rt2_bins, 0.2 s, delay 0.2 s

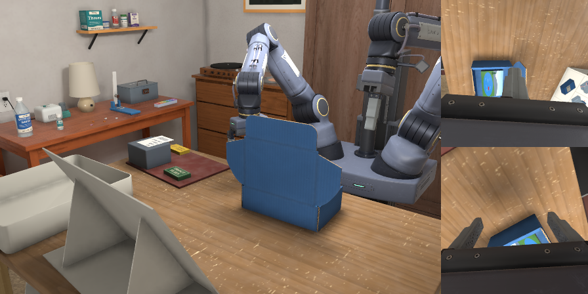R 489 -185 117, 0 0 -100, -91 41 0, 107. L 537 202 291, 26 2 -97, 96 5 26, 0. Base. Camera 1479 532 570, -72 -61 -33, -64 77 -1

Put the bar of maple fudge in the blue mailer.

0 121 93 127 129 127 99 6 128 128 128 128 128 128 254 128 128 128
